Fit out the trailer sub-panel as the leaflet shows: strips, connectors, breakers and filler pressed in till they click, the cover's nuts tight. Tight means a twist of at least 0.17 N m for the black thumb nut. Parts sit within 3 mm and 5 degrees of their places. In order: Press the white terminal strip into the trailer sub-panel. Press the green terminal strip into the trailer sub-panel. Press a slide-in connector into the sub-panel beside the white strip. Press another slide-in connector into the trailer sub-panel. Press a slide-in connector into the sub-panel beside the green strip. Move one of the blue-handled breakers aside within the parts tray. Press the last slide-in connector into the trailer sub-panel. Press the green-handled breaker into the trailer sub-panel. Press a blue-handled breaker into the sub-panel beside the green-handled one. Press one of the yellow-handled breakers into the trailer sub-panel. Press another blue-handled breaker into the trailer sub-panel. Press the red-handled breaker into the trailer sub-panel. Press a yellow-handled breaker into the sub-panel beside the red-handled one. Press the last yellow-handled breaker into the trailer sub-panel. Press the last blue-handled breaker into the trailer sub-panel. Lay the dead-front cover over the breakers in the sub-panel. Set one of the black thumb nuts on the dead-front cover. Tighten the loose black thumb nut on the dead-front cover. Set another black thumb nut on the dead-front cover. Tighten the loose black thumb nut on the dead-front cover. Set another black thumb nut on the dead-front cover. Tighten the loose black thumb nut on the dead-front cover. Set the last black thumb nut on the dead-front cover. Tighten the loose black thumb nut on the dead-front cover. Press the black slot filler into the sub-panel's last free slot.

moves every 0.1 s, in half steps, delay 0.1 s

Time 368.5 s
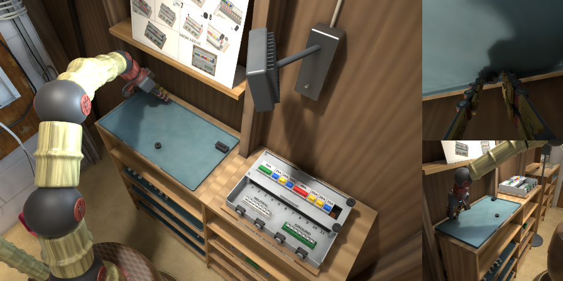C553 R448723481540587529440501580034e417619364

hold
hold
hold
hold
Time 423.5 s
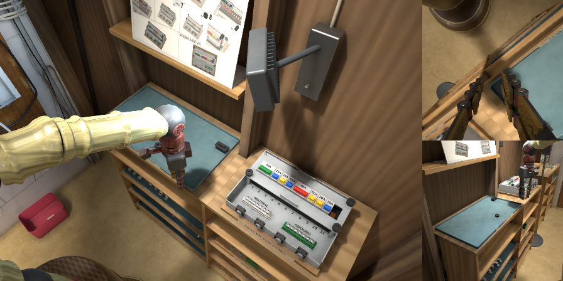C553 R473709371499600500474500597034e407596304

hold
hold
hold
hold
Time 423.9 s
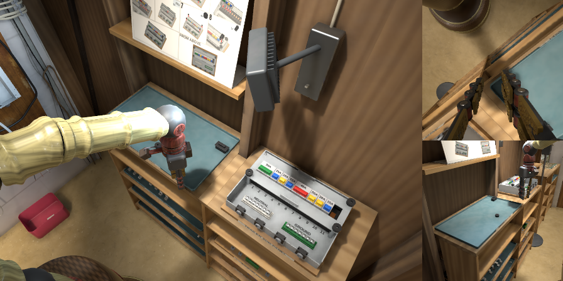C553 R473708371499600500474499597034e406595303

R494496508503496499503
R485494517504490496503
R475494528507484495503
R469494536510480494503
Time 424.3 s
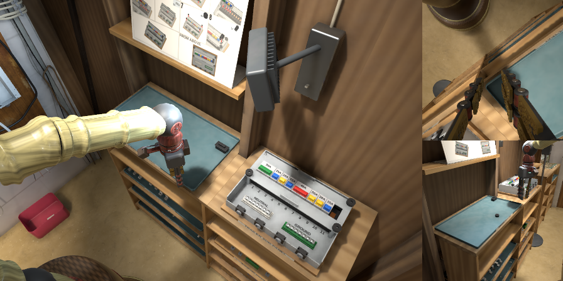C553 R471708374501600502470498595034e405595303

R463492546512476490500
R460492553513472488500
R456490556513470488500
R455490558513468487500
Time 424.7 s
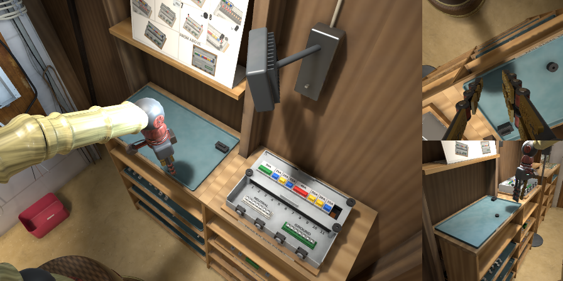C553 R462707386508599512449494586037e400594301

R455492558513468487500
R455492558513470487500
R455492558513470484500
R459492555511470483500
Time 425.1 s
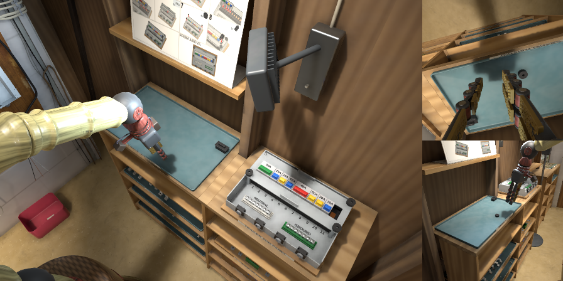C553 R452706400516596523430494571037e396594300

R461496550510474485500
R468498546508478488500
R474502538507482490500
R482508531506486492500
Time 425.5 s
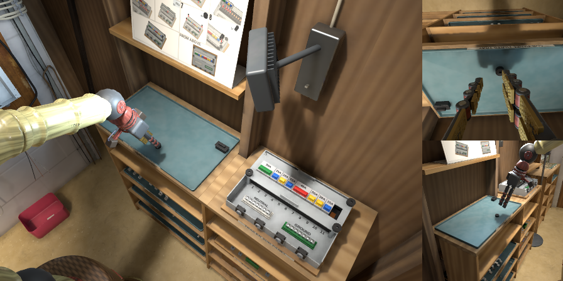C553 R446706409520593530420498559037e395595301

R491514522504490496500
R500514513504494497500
R503508504
R501500498
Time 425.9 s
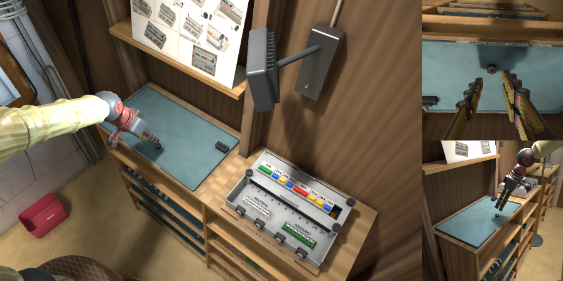C553 R444709414522592534416500554037e396596304

hold
hold
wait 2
R502498496
hold
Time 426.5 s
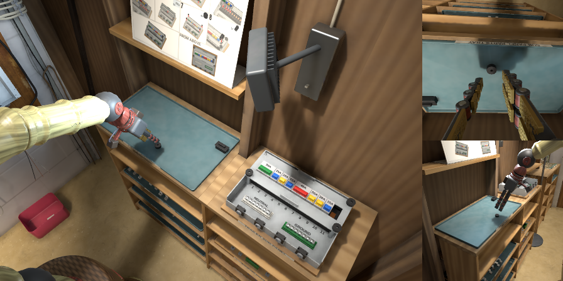C553 R444709414522591534416500554037e396596304

R502496496
R502496496
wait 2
R504510502
R506524505501500498500
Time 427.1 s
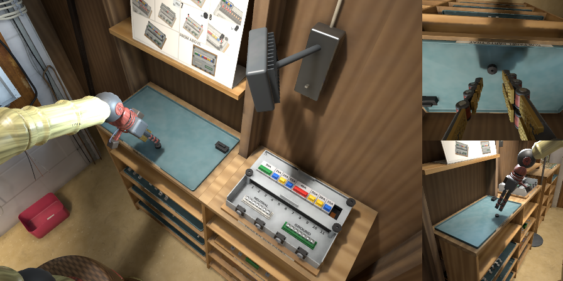C553 R444710414522591534416500554037e396596305

R511538510503500499500
R512540513
R512540513
R510534512
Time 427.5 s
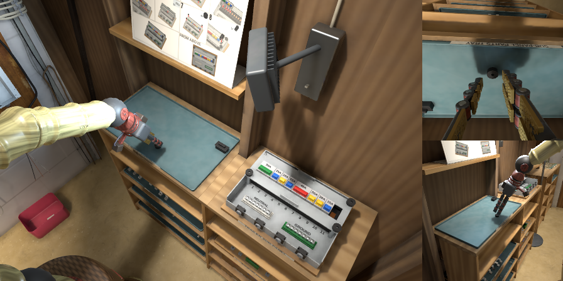C553 R447719417522591535416500554037e399599312

R507526508
R504516504
R503506499
hold
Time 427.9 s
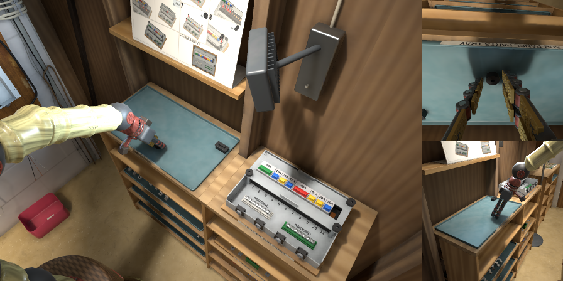C553 R448724419522591535416499554037e400600315

hold
R501502498500500500477
hold
hold
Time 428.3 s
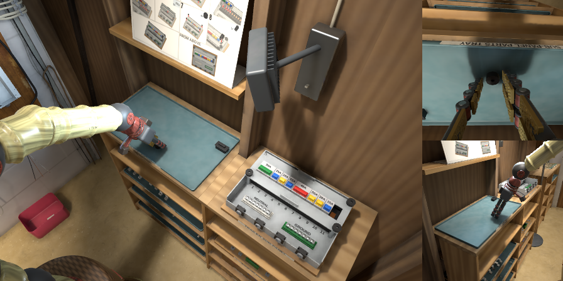C553 R448724419522591536416499554037e400600315

hold
hold
hold
R501502494
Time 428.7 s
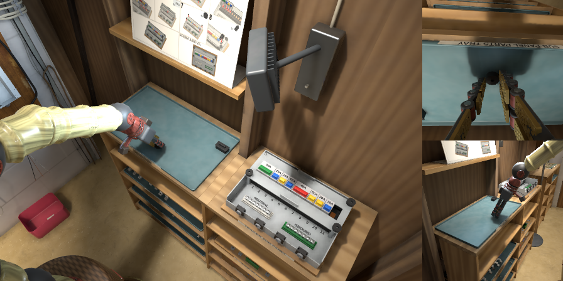C553 R448724419522591536416499554025e400600315

hold
R501500494
R503486495
R510470494498496499500
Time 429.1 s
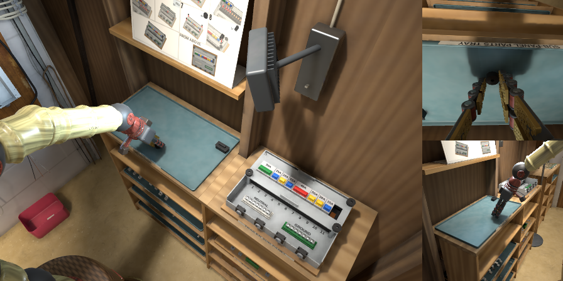C553 R448724419522591536416499554024e400600314

R531462487500488500500
R556464479501482503500
R580470471502474505500
R595478467501468507500
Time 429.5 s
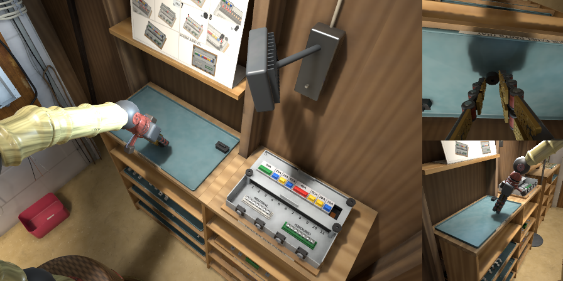C553 R454718417518591537412499547024e402598311

R600482466502466505500
R601482464503464504500
R601482464505464503500
R600482466507464504500
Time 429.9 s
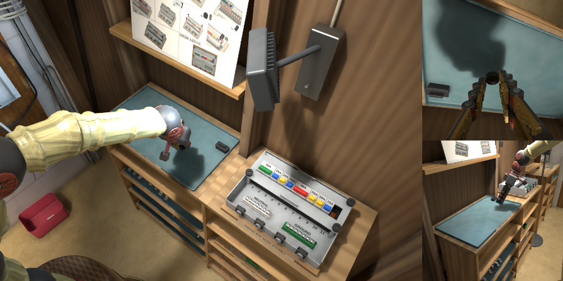C553 R478713409502591542402492520024e415601312

R600484466507466504500
R602482466505466503500
R601482468506466501500
R602482471509466500500
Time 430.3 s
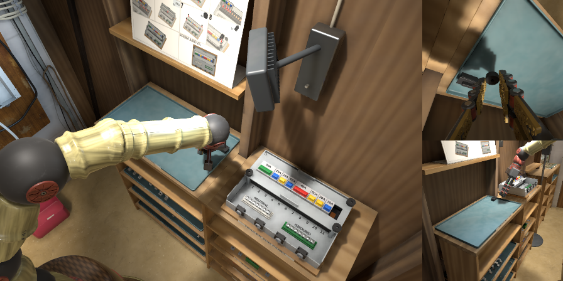C553 R500710401487588545401489493024e433608315

R601478473509466500500
R601478477508464497500
R599476485504464493500
R594476491501466489500
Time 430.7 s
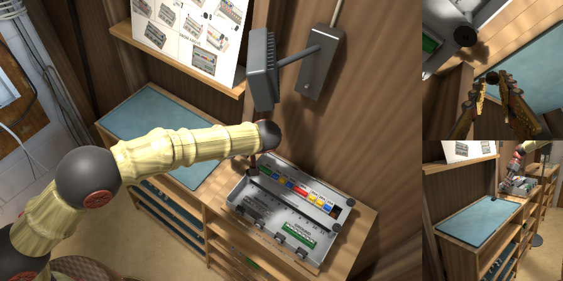C553 R523706396475585545406491466024e453619318

R579474499497470487500
R563478503496474487500
R548482506496480487500
R536486509495484488500
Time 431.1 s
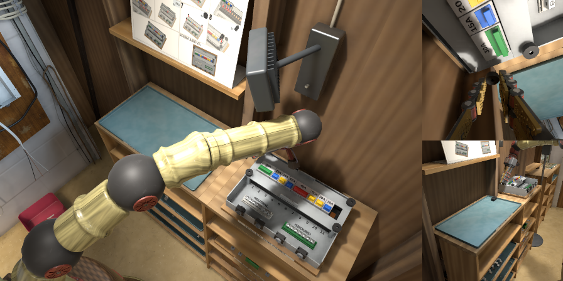C553 R540701395473589538415497447024e465631323

R525488508496488491500
R515492505497492492500
R506494501
hold
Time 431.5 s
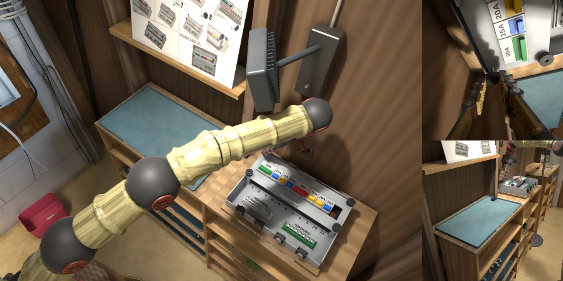C553 R546700396475591533420500440024e468636325

hold
R497498501
hold
R495500497498500499500
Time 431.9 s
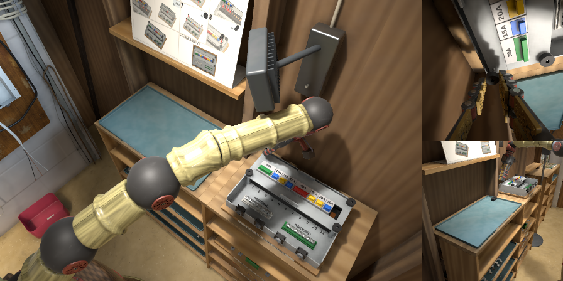C553 R546700396476591533420501440024e468636326

R493502496
R493504496
R494504499
R496504500
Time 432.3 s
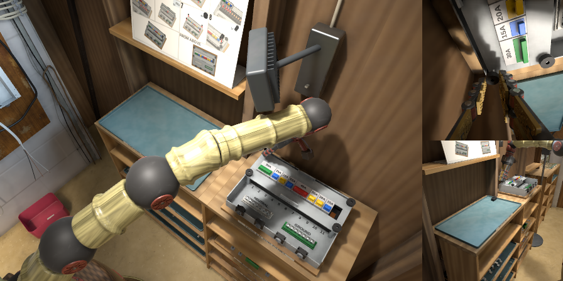C553 R545701396476591533420500440024e468635325

R498502499
R498504499
R498508499
R498508499498500499500
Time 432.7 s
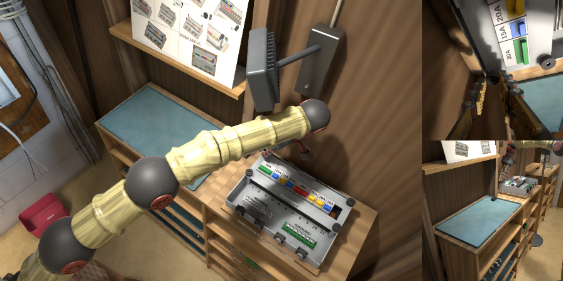C553 R545702396476591533420500440024e468635326

hold
hold
R496498500
R496490500
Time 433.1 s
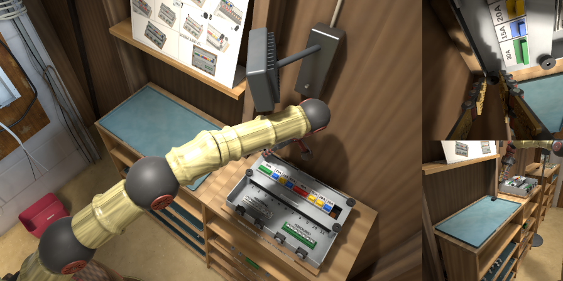C553 R545702396476591532420500440024e468636326

R495482502
R493476501
R494480499
hold
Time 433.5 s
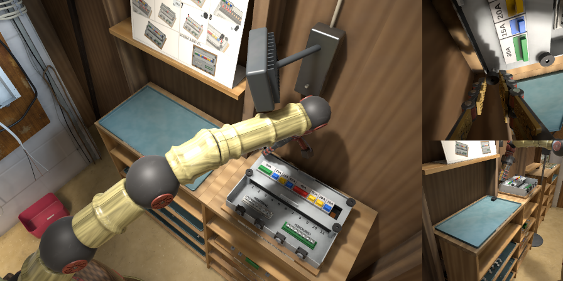C553 R545699396476592532420500440024e467635326

hold
hold
hold
R496496500
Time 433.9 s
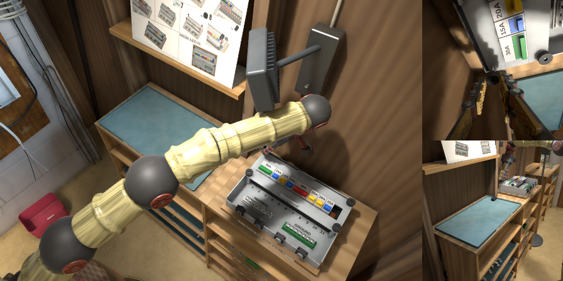C553 R545699396476592532420500440024e468635326

R493496501
R492496503
R493496501
hold
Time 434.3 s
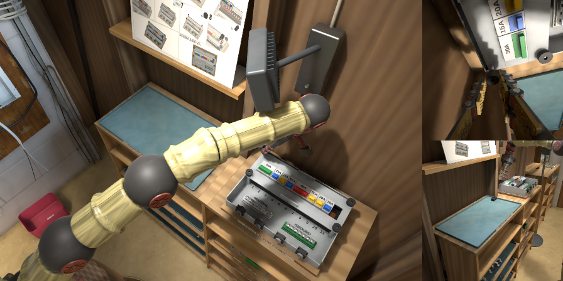C553 R544699397476592532420500440024e467635326

hold
hold
R497502496502500501500
R498510495
R500510496
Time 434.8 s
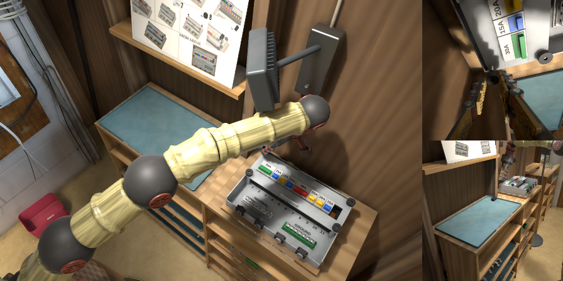C553 R544700396475591533420500440024e467635326

R498504499
R496502500
R496502498
hold
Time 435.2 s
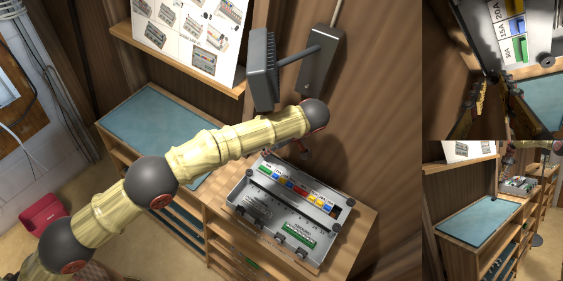C553 R545702396475591533420500440024e467635326

R499498497
hold
R500498500
R497498501
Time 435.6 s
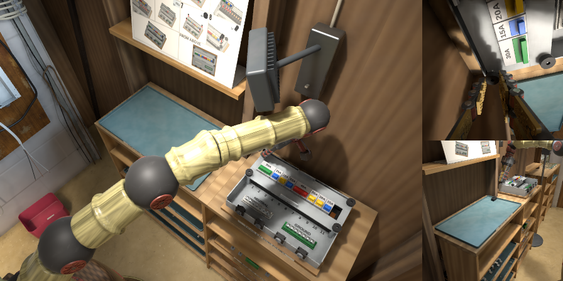C553 R545702396475591533420500440024e468635326

R496498503
R495498502
R494498499
R493496496
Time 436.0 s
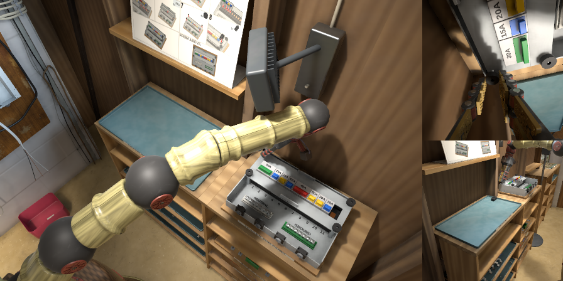C553 R545702397475591533420500440024e467635326

hold
R496494496
R498496495
R499496497
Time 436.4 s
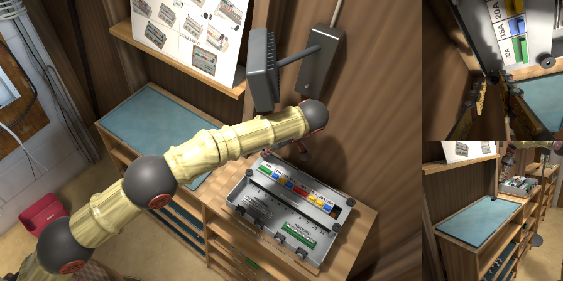C553 R544702396476591533420501440024e467634325

hold
hold
R498498499
R498502499
R496504498
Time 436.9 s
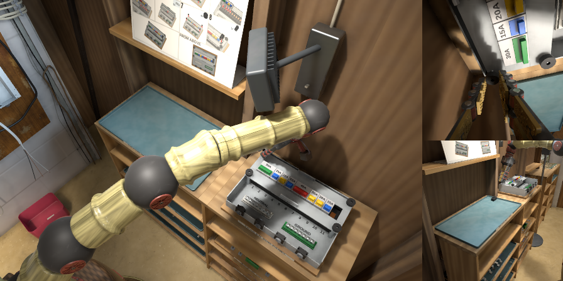C553 R545702396475591533420500440024e468635325

hold
R496498498
hold
hold
R496496498500500500510
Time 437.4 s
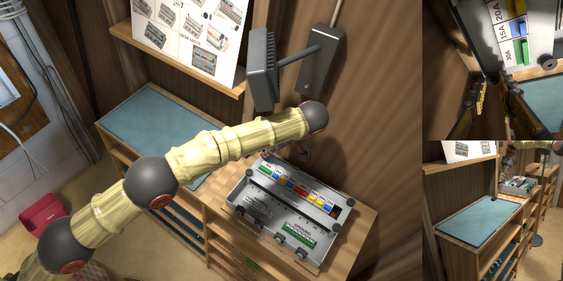C553 R545703396475591533420500440024e467635325

R496496498500500500508
hold
hold
hold
hold
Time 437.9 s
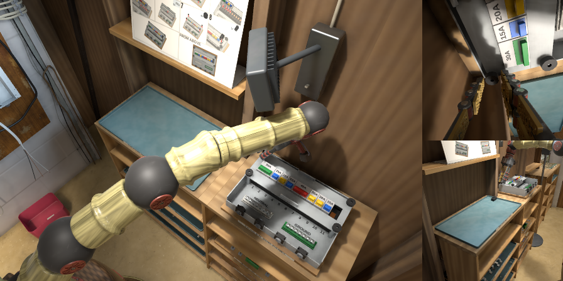C553 R545703396475591533420500440032e467635325

R496496500496500498500
R496498500494500495500
R495500502492500489500
R493500501487502487500
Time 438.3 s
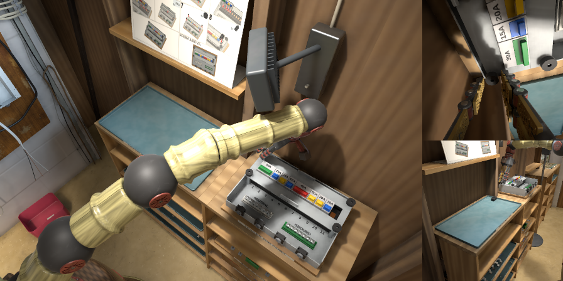C553 R544704396479593529420501440032e466634326

R493500501484502483500
R494500504481502479500
R494498504481502479500
R494496504480504481500
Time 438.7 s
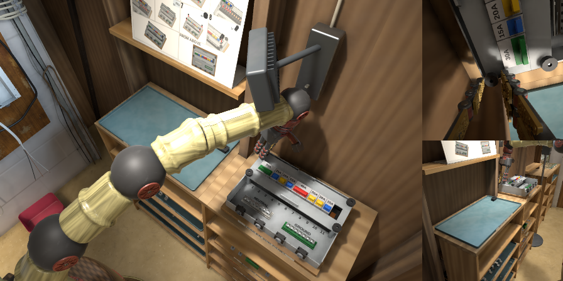C553 R544705397490598519419503441032e461630329

R496496500481502484500
R499492497483500489500
R503490495486498493500
R504494496488498496500
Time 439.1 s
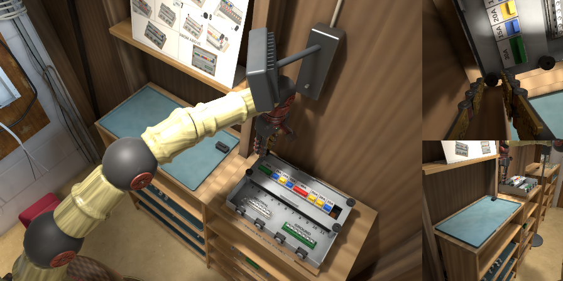C553 R544704397500600506419503441032e457629332

R501496498492498498500
hold
hold
hold
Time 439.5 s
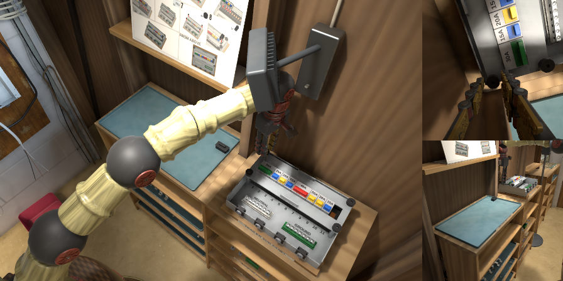C553 R544704397501600501420501440032e457631335

hold
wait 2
R499496497
hold
hold
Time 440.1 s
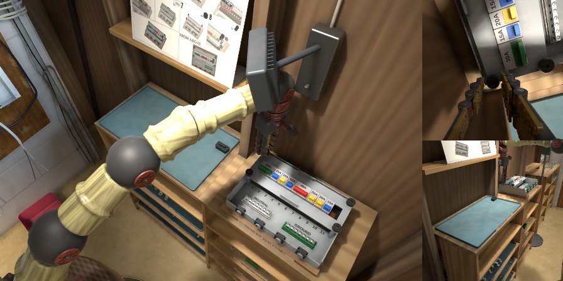C553 R545704397501600501420502440032e458631335

hold
R496498498501504498486
R496498498501510498500
R496496498500524500500
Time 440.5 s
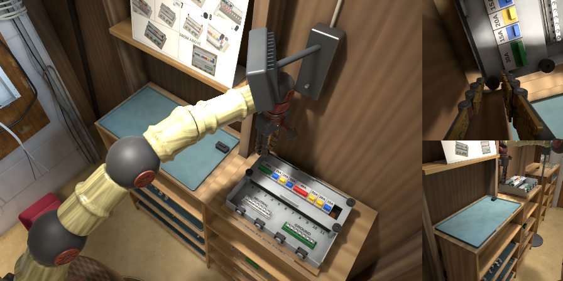C553 R545704396502600501418502443032e457630334

R498494499500542500500
R498496499502568501500
R496496500502588501500
R497496501502598501500
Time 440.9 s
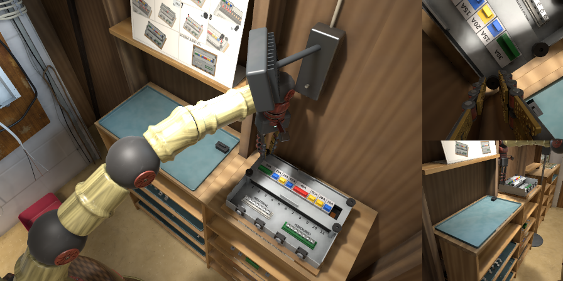C553 R545704396501600501401502487023e458630334

R497496501502600501500
R497496501503600499494
R497496501503600499500
R497496501504600500500
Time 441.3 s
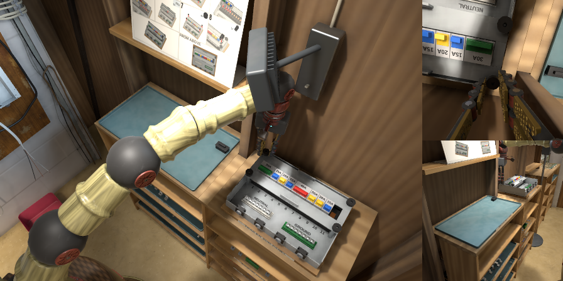C553 R545704396501600500419501558023e458631335

R497496501504600500500
R497496501504600500500
R497496501504600500500
R497496501504600500500
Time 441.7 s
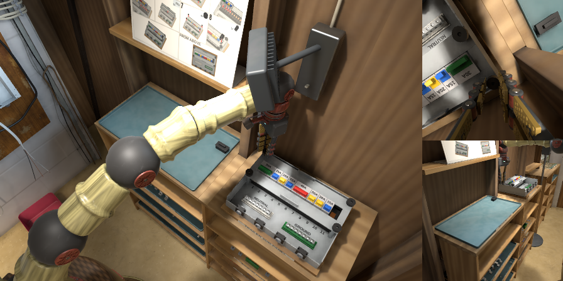C553 R545704396501600500472500596023e457630335

R499496502504592500500
R499496502503558499500
R499496502503522499500
hold
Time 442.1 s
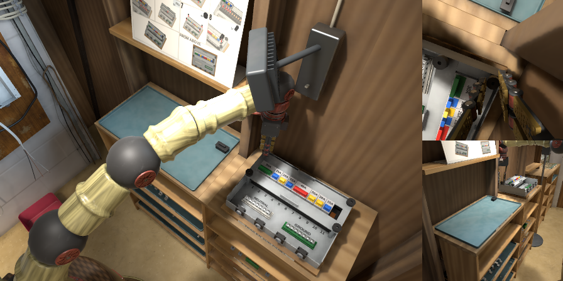C553 R544704396501600500526499597023e458631335

hold
R499496502503494499510
R499496502503488499507
R499496502501474498500
